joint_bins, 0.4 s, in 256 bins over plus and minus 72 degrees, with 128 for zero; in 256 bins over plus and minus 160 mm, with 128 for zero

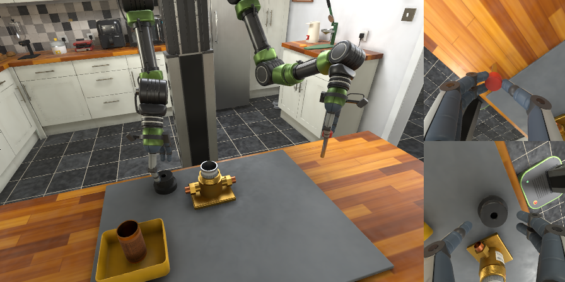R joints 3 12 105 -12 -84 -160, 565 -267 95, -8 4 -100, -90 43 9, 76, tips 0 -48 146, 12 46 146, -12 46 146. L joints 11 28 88 32 -95 128, 646 280 144, -3 4 -100, 65 -76 -5, 19, tips 0 19 145, 12 -17 146, -12 -17 146. Torso joints 683. Base. Camera 1186 -278 551, -82 24 -53, 31 95 -5

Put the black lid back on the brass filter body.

128 126 124 128 134 129 135 128 132 128 128 124 128 128 124 128 128 128 128 128 128 128 9 128 128 128 128 128 128 128 128 128 128 128 128 128
